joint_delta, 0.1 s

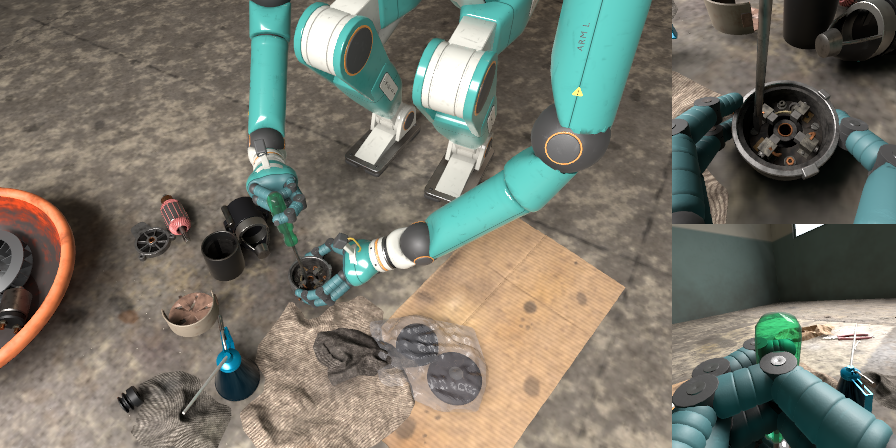R joints 32 17 -20 70 -15 51 110, 454 -49 213, 71 68 16, 70 -71 -7, 0, tips 0 0 131, 12 -33 55, -12 -32 54. L joints 61 24 -74 51 -139 -22 -101, 420 -33 25, 41 -76 -50, -88 -47 -1, 71, tips 0 46 145, 12 -42 147, -12 -42 146. Torso joints 19. Camera 828 325 846, -51 -36 -78, -54 84 -4

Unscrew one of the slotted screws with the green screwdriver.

R498502498506498492500500t500519485i500525467m500539471 L500500499500500498502486t500466493i500529494m500529495
